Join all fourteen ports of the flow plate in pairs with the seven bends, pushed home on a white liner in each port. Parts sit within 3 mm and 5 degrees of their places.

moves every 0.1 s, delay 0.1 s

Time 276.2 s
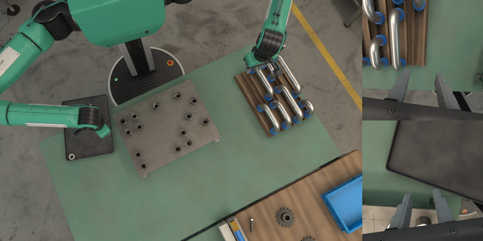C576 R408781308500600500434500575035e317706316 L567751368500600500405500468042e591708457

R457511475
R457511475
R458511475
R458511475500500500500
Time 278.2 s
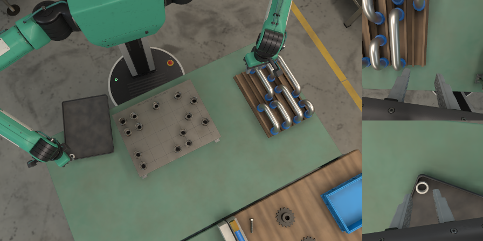C576 R367792282500600500434500575035e296710336 L567751368500600500405500468042e591709457

R499515500
R499515500
R499511500
R499508501
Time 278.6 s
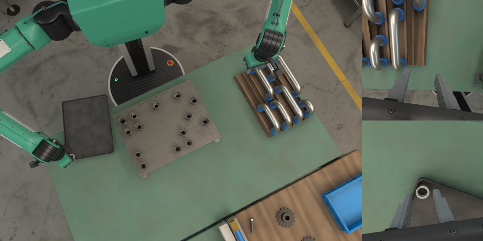C576 R367797282500600500433500575035e297712335 L567751368500600500405500468042e591709457

R500506501
R500505501
R500506501500500500485
hold
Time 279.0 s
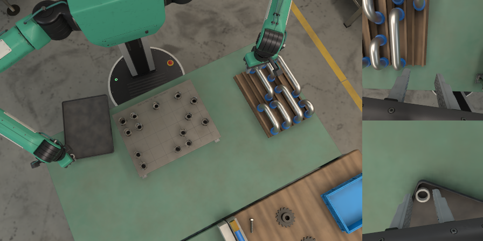C576 R367799282500600499434501575035e297712334 L567750368500600500405500468042e591709457

hold
hold
R498504503
R499497504
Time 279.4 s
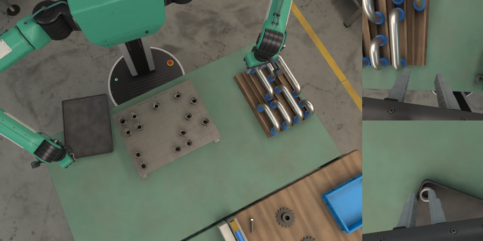C576 R368799281501600499434501575020e297712334 L567751368500600500405500468042e591709456

R503489506
R515480511
R528476519
R538478524e513493485
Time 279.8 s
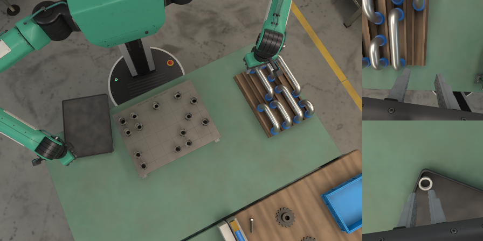C576 R372793285500600500434500575019e297712334 L567750368500600500405500468042e591709457

R542482527e519490480
R544484528
R544484529
R544484529
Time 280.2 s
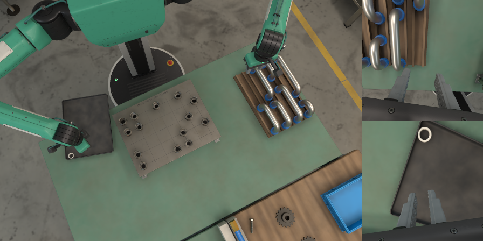C576 R391786297500600500434500575019e304708327 L567751368500600500405500468042e591708457

R544484529
R544484529e535491474
R544485529e539490474
R544489528e544493474
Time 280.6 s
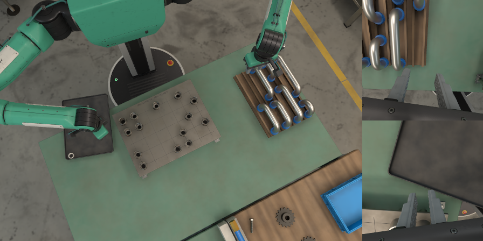C576 R410779309500600500434500575019e317705316 L567751368500600500405500468042e591709457

R541494527e543497477
R530500521e535500484
R518503513
R508502506
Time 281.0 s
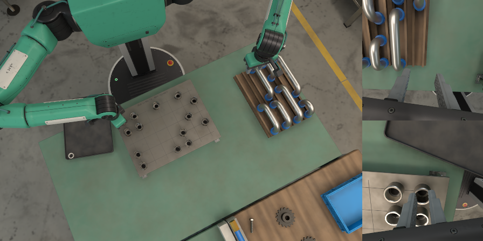C576 R426777320499600500434500575019e335703307 L567751368500600500405500468042e591709457

hold
hold
hold
hold
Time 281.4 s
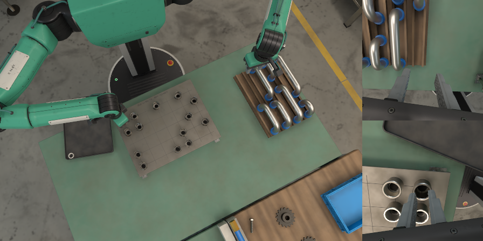C576 R427778320500600500434500575019e337704306 L567751368500600500405500468042e591709457

hold
hold
R498500501
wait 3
R493499497500500500516
R485499492
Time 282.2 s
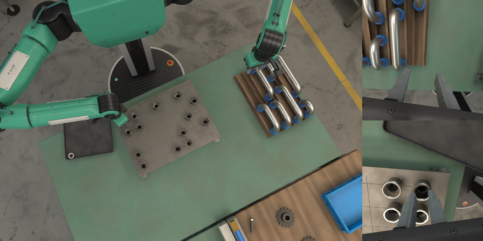C576 R427778320500600500433500575020e337704306 L567751368500600500405500468042e591709457

R473500485
R463503480
R458506477
R457509476e464504523
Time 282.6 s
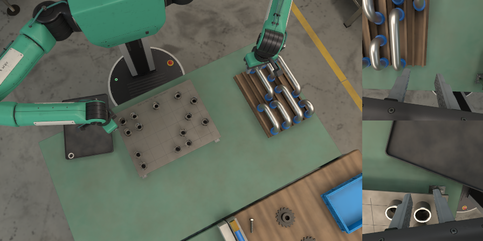C576 R415779313500600500434500575035e325705311 L567751368500600500405500468042e591709457

R457511475e465504524
R457511475e469506524
R457511476e473506523
R457511476e476504522
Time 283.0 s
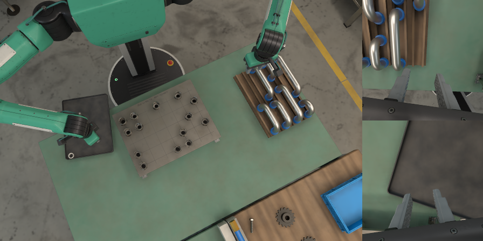C576 R396784301500600500434500575035e309707322 L567751368500600500405500468042e591710457

R457511476
R457511475
R459510476
R463510479
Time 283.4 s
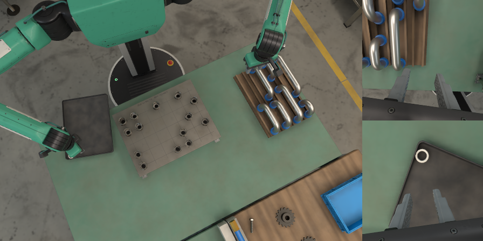C576 R377789290500600500434500575035e299710332 L567751368500600500405500468042e591709457

R472507484
R482504490
R492501496
hold
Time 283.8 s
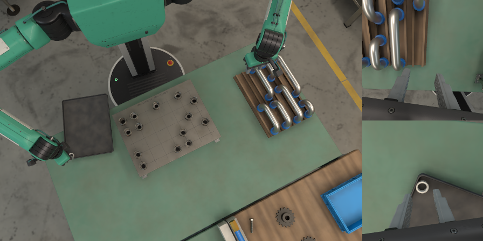C576 R367792283500600500434500575035e295711337 L567751368500600500405500468042e591709457

R500499501
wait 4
R500499501
hold
R500499501
hold
hold
R500507501
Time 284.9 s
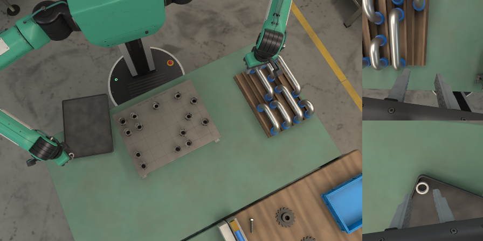C576 R367792283500600500434500575035e295711337 L567751368500600500405500468042e591709457

R499515500
R499515500
R499511501
R500509501
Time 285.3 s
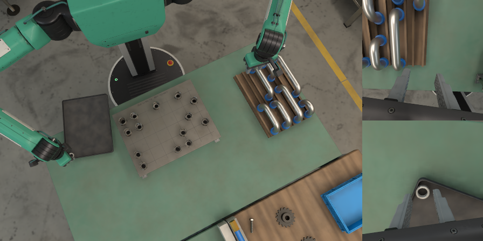C576 R367797283500600500434500575035e296712336 L567751368500600500405500468042e591709457

R500507501
R500505501
R500506501501500500484
hold
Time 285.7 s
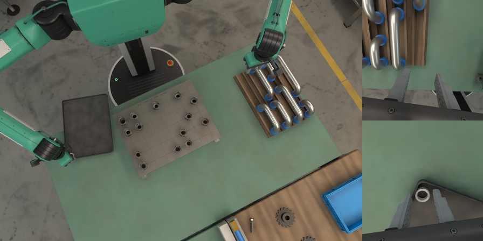C576 R367799283500600499434501575035e296713336 L567751368500600500405500468042e591709457

hold
hold
R498504503
R499497503
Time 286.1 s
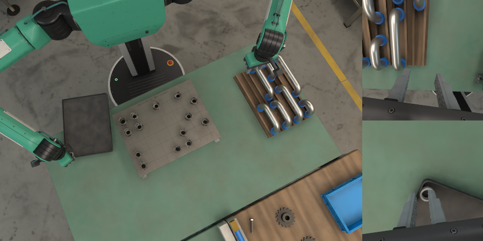C576 R367799283501600499434501575020e296713335 L567751368500600500405500468042e591709456

R503489505
R516480511e504492495 Le499500499
R528476518
R538478523
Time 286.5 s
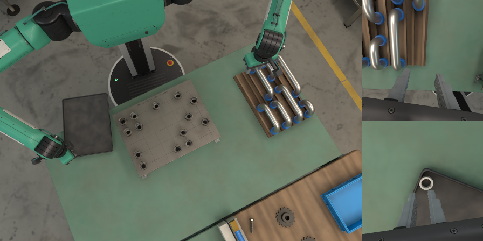C576 R372793286500600500434500575019e296712335 L567751368500600500405500468042e591709457

R543482527
R545484528500500500500
R544484528e524491476
R544484528e529490474
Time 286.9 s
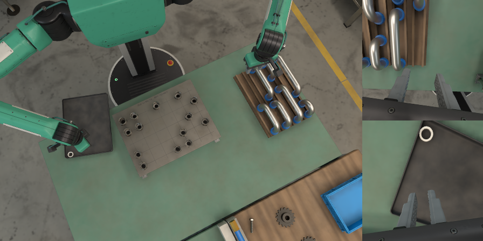C576 R390786298500600500434500575019e303709328 L567751368500600500405500468042e591709457

R545484528e533491473
R545484528e537492473
R545484528
R544489527
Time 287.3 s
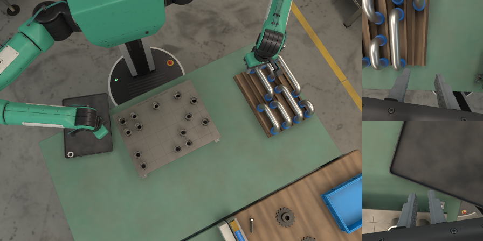C576 R410779310500600500434500575019e317705316 L567751368500600500405500468042e591709457

R541494526
R531500520
R519504513
R507503506e513499496
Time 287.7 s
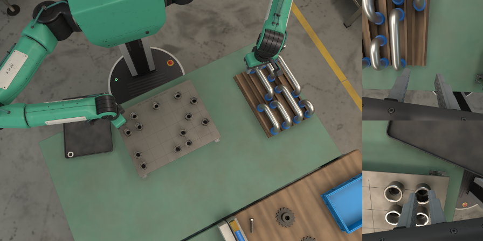C576 R426777320499600500434499575019e335704307 L567751368500600500405500468042e591709457

R501501502
hold
hold
R498499500499500500500
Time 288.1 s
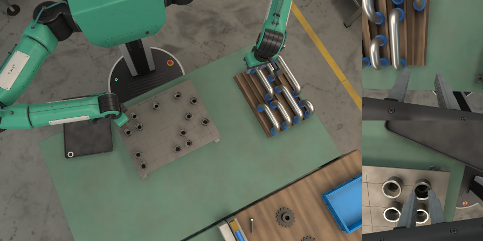C576 R428778321500600501434499575019e338703306 L567751368500600500405500468042e591710457

hold
R496499499500500500516
R490499496
R479500490
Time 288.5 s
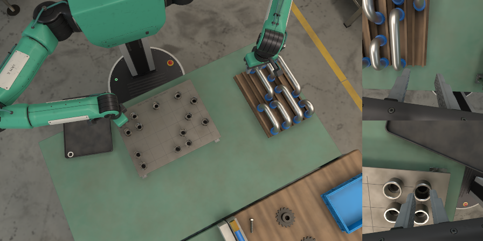C576 R427778320500600500434500575034e337703306 L567751368500600500405500468042e591710457

R467502483
R459504478
R456508477
R456511477e464505524
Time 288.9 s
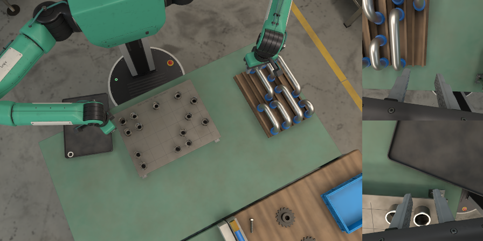C576 R412779312500600500434500575035e323705313 L567751368500600500405500468042e591710457

R457511477e468504524
R457511476e471506524
R457511476500500500500e473507524
R456511477e476505523
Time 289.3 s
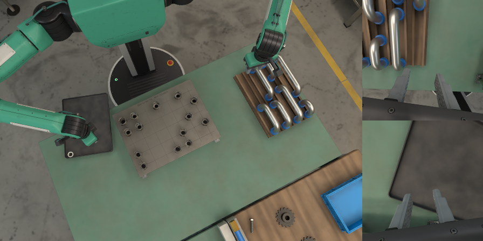C576 R394785301500600500434500575035e308708324 L567751368500600500405500468042e591710457

R456511477e480503521
R458511477
R460510478
R466508482
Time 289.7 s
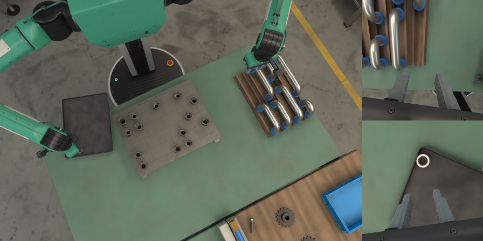C576 R375790290500600500433500575035e298710334 L567751368500600500405500468042e591709457

R476505488
R487502494
R495500498
hold
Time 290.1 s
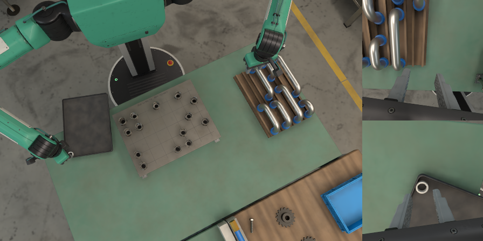C576 R366792285500600500434500575035e294711338 L567751368500600500405500468042e591709457

hold
R500508500
R499515500
R499515500
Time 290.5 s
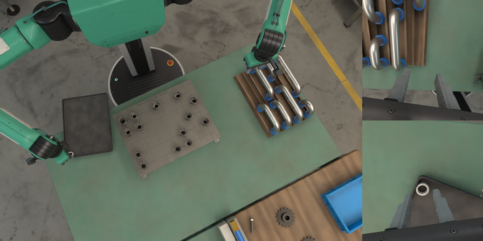C576 R366794285500600500434500575035e294711338 L567751368500600500405500468042e591709457

R500511501
R500508501
R499507501
R499505501
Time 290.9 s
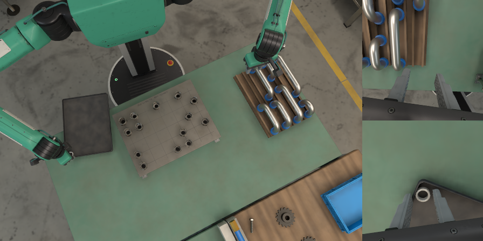C576 R366799284500600500433500575035e295713337 L567751368500600500405500468042e591709457

R499505501501500500484
hold
hold
hold
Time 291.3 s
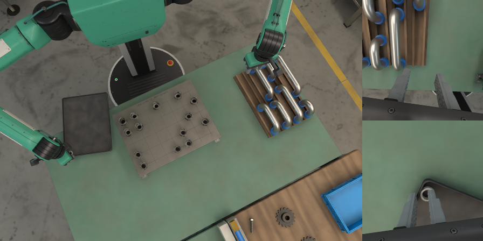C576 R366799284501600500433501575019e295713337 L567751368500600500405500468042e591709456

R498504503
R500497503
R504489505
R515480511
R528477518e508492491
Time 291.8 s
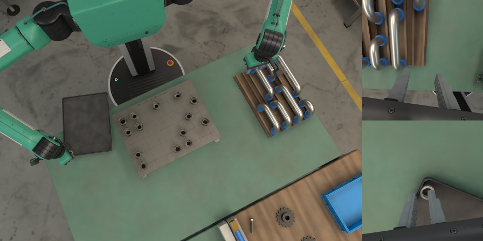C576 R367797285500600500433500575019e295713337 L567751368500600500405500468042e591709456

R539478522e514491483
R544481525e518492479
R545484527500500500500
R545484527
